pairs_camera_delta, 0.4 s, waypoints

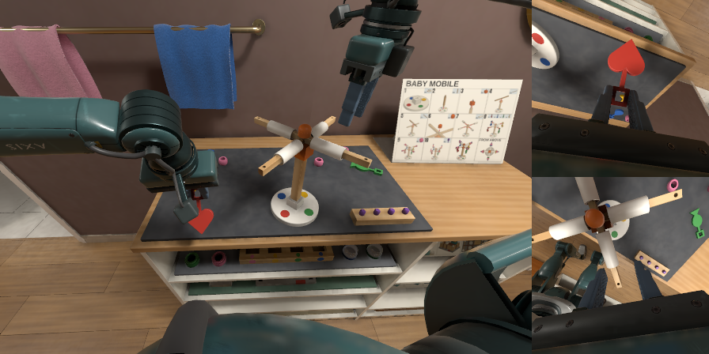R 160 -117 373, -6 72 69, 68 -48 56, 42. L -144 34 420, -6 45 89, -99 10 -12, 24. Base. Head -17 41. Camera 1319, 0 -75 -66

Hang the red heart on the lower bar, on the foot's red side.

R: position x=+0 y=+0 z=+0 rotation rx=-0.3 ry=-0.6 rz=-0.6 | L: position x=+59 y=-6 z=-25 rotation rx=+18.1 ry=+19.4 rz=+15.1 grip=-24 | base forward=+0 left=+0 turn_left=+0.0
